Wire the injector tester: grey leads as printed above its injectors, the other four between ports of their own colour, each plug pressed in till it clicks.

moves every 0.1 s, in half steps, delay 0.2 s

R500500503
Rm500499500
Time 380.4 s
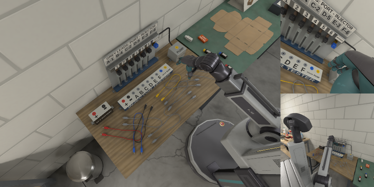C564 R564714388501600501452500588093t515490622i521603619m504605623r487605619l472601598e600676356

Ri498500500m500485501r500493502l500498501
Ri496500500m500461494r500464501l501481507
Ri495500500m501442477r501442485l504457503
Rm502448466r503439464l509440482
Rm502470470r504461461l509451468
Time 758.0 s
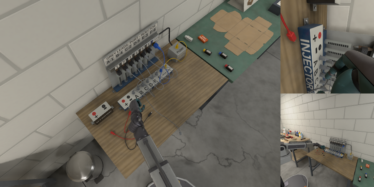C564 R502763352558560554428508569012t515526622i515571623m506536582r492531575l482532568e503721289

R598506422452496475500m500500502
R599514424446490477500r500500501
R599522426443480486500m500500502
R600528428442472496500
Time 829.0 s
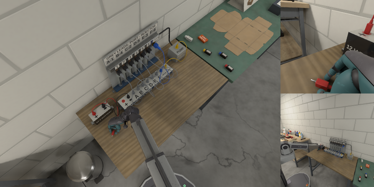C564 R451791315487585449403500525007t516529622i515567623m506536587r491532578l482532570e495741316

Rt499506499i501495499
Ri501495499
Rt498505499
Rt498503499i499503501
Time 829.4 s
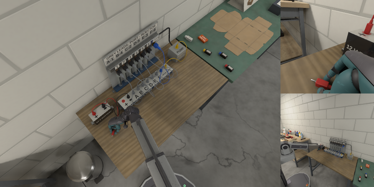C564 R451791315487585449403500525001t517533622i516562622m506536587r491532578l482532570e495741316

Rt499511496i500495499m500499497r500499497l501500498
Rt500517492i502486496m500498496r500499496l502499496
Rt501518492i503482495m500498496r500499496
Rt501512496i502487497m500498496r500499496l502500496
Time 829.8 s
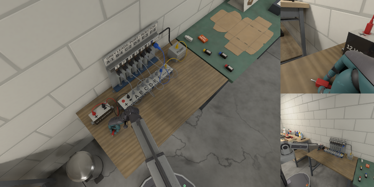C564 R451791315487585449403500525000t517535622i516563622m506536587r491532578l482532570e495741316

R501496501t500507498i501493498m500498496r500499496l502500496
R501490501m501499496r500499496l501499496
R500482500m501499496r500499496l501499496
R501474501m500499496r500499496l500499496
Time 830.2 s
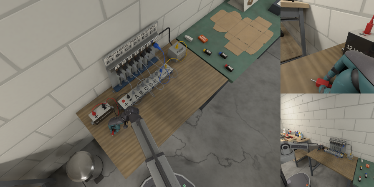C564 R451791315487585449403500525000t516537621i516562622m506534581r491530573l483531564e495741316

R510460501501502501500m500499496r500499496
R521448504506504500500m500499496r500499496l500500498
R531442514514508492500m500499496r500500496l500501499
R535444524520512477500t501508497i501491498m500500496r500500496l500501499
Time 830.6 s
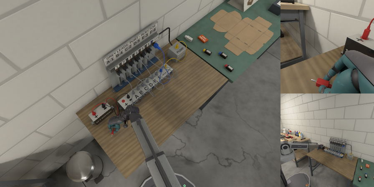C564 R452786315486585450403499525000t516537621i516562622m507532576r492529569l484530559e496736315

R533452530527516462500t502511497i502489498
R528464534533520453500t502513495i502487497m500501498r500500497
R524476535537520452500t502514494i502485496m500500498r500500497
R524482535541520453500t502516493i502482495
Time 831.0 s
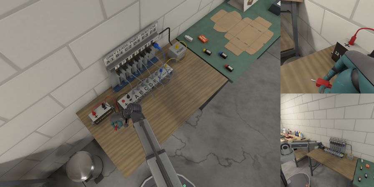C564 R459774320496593463406510534000t516538621i516562622m507532572r492529566l483531557e498720310

R523486534544518456500t502518492i503480494m500500499
R521490535547518459500
R520492537550516462500i503482494
R520494540554512463500
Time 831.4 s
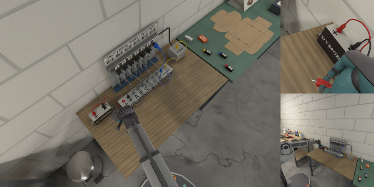C564 R466770328524596489419527552000t516538621i516561622m507532570r492528565l483531557e490709301

R520496542558508467500
R518498547561502470500
R514502554561494473500
R510506564559488475500
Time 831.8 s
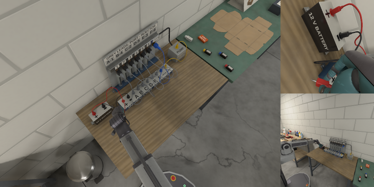C564 R471768337548585520431523569000t516538621i516561622m507532570r492528565l483531557e482712291

R500512574554484477500
R489516579545480483500
R477518576528486489500
R473514566513494496500
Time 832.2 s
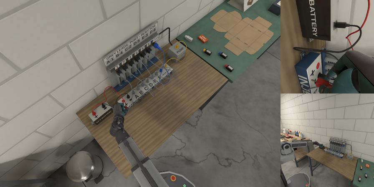C564 R473767351558561554429506570000t516538621i516561622m507532570r492528565l483531557e480725287

R476510549
R482506533501498501500t501516493i502485496l501500500
R489502517t500510496i501491498
Rt500507497i501493498
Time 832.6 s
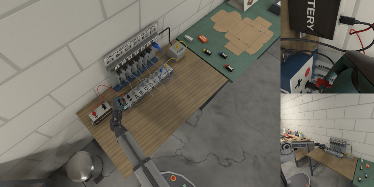C564 R468770365557550565425500566000t516538621i516561622m507532570r492528565l483531557e476732297

R501500501t500509497i501491498
hold
hold
hold
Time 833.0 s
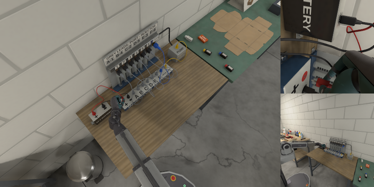C564 R467770367556550566424500565000t515538621i516562622m507532570r492528564l483531556e474733298

hold
hold
hold
hold
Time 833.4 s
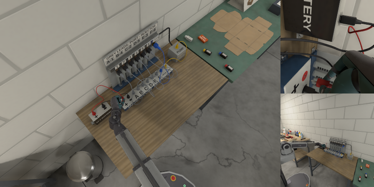C564 R467770367556550566424500565000t515538621i516562622m507532570r492528564l483531556e475733298

hold
R500506500504500507500
R501512499508500514500
R503516500508500517500
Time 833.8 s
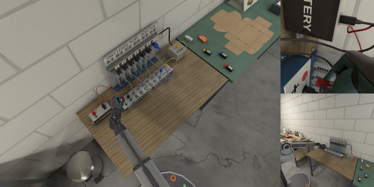C564 R467770367556550566424500565000t515538621i516562622m507532570r492528564l483531556e475733298

R501514501507500516500
R501512501504500510500
R501510501503500503500
R501508501
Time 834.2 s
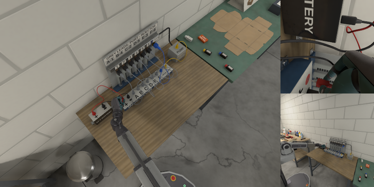C564 R467773367551552568425488565000t515538621i516562622m507532570r492528564l483531556e477737297

R501508501
R501508501
R501510501
R501508501
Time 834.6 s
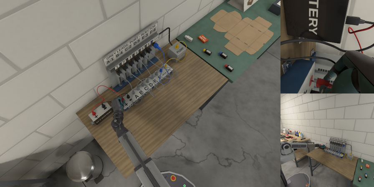C564 R467775367550552569425486565000t515538621i516563622m507532570r492528564l483531556e477739297

Rt502510497i502489498
Rt503512496i502487497
Rt503514495i503485496
Rt503520492i503480494m500500501r500501499l500500501
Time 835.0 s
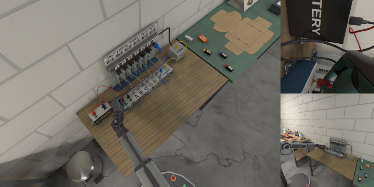C564 R467776367550552569425486565000t514538621i516563622m507532570r492528564l483531556e477740297

R501508501500500500500t505530484i505469487l500500502
R503512500501500499500t506534480i507464483
R504516501503500497500i507463483l501500501
R506518500503500497500m500500499
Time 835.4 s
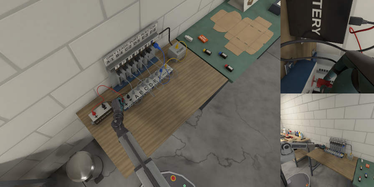C564 R467776367550552569425486565000t513540621i516562622m507532570r492529564l483531556e477740297

R506518500
R504522501
R504522504
R506518503
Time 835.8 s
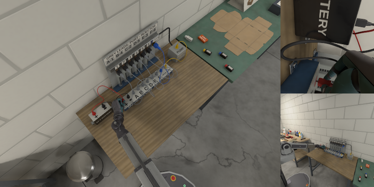C564 R467778366550549571425485564000t512542620i516564622m507533570r492529564l483531557e477743296

R506516503
R506510503
hold
hold
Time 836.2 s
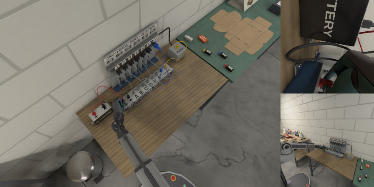C564 R467780366550550571425485564000t509542620i516564622m507533570r492529564l483531557e477745296

R503504503t511530482i507462483
R497498503t509520489i505471489m500500503r499500502l500500502
R494496503t506501499i501490498m500501505r499500503l500500505
R490496499t505486501i499504500m499503514r499501510l500501511
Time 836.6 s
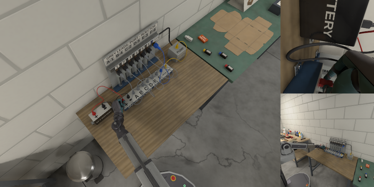C564 R467780366550550571425485564000t509542620i516564622m507533570r492529564l483531557e477745296

R486496492t505485502i499507501m500502509r500501507l500501508
R482494482t504486501i499508501m499503509
R482480476t501493501m500501503r500501503l500501502
R477462466t500499500i500501500m500501503l500501502
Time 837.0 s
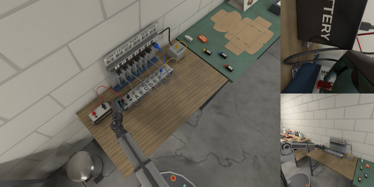C564 R465779366551550570425486564004t514531621i515565623m506535581r492530573l482531565e475744295

R487440459m500501502r500501503l500501502
R501426459m500501502l500501502
R513418462m500500502l500500503
R518420465l500500503
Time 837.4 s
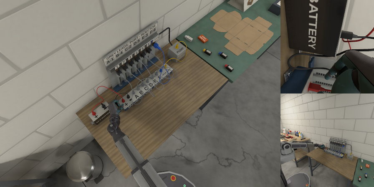C564 R462771359551550570425486564012t515525622i515569623m506536585r492531576l482532567e473737289

R520430472l500500501
R518442479l500500501
R514460486
R508472492
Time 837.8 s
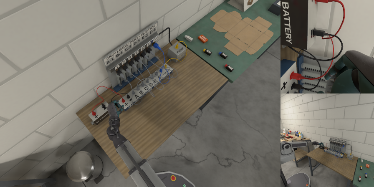C564 R465755352551550570425486564012t515525622i515569623m506536587r492531578l482532570e477723281

R506486497
hold
hold
hold
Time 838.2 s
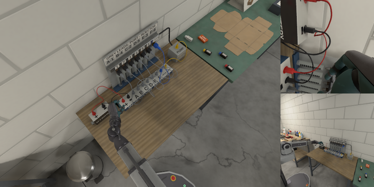C564 R467748349551550570425486564012t515525622i515569623m506536587r492531578l482532570e479717279

hold
hold
hold
hold
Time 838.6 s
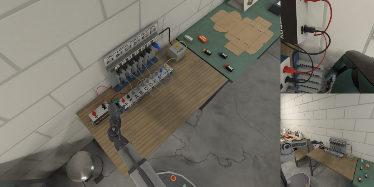C564 R467748349551550570425486564012t515525622i515569623m506536587r492531578l482532570e479717279

hold
hold
hold
hold
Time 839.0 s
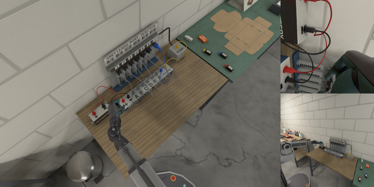C564 R467748349551550570425486564012t515525622i515569623m506536587r492531578l482532570e479717279

done
